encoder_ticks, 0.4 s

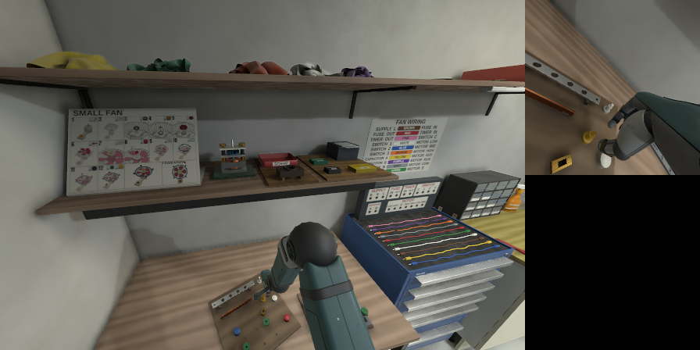R joints -12 42 117 -17 0, 574 128 67, 0 0 -100, 98 22 0, 14, tips 15 26 124, 15 67 126, 6 44 74. Torso joints 704. Base. Camera 32 169 872, 92 -4 -39, -4 -100 0
1908,2528,3381,1859,2045,14,15,26,124,15,67,126,6,44,74,704,0,0,2048

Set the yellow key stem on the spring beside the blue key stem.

1886,2574,3379,1817,2047,14,16,27,125,15,68,126,6,44,74,704,0,0,2048
